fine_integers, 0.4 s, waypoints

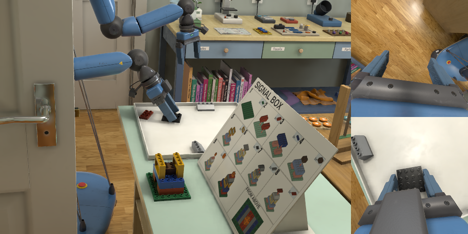R 468 -146 25, 59 -6 -80, -10 -100 0, 63. L 521 342 81, 14 0 -99, -68 -73 -10, 94. Base. Camera 470 -1627 673, 0 91 -41, 100 3 7
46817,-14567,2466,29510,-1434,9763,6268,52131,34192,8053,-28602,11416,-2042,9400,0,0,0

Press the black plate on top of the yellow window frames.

46877,-18632,8083,29510,-1439,9794,5269,52147,34153,8076,-28601,11416,-2043,9400,25,-3,3
